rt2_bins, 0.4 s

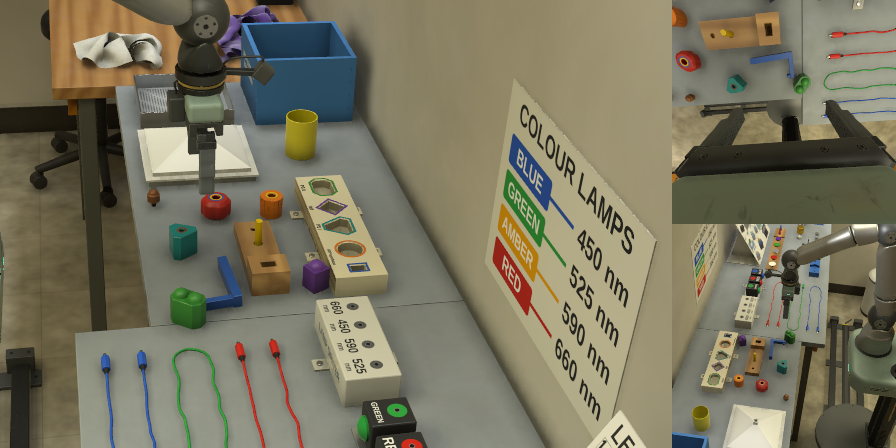R 433 17 237, 0 0 -100, 1 -100 0, 110. Base. Camera 257 -1393 1002, 22 83 -52, 97 -22 6

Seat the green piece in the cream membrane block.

0 123 117 97 128 128 180 97 128 128 128
